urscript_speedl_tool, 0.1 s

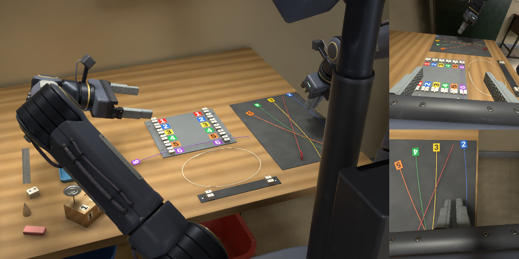R 309 754 1273, -20 90 40, 89 0 45, 7. L -139 667 1142, 89 31 33, 35 -1 -94, 110. Base. Camera 807, -1 55 84, 100 1 0

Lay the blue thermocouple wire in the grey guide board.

speedl(in_tool([-0.024, 0.065, 0.036, -0.12, -0.01, 0.28]), a=5) # right
rq_move(235) # right
speedl(in_tool([0.000, 0.000, 0.000, 0.00, 0.00, 0.00]), a=5) # left
rq_move(0) # left
set_base([0.000, 0.000, 0.00])
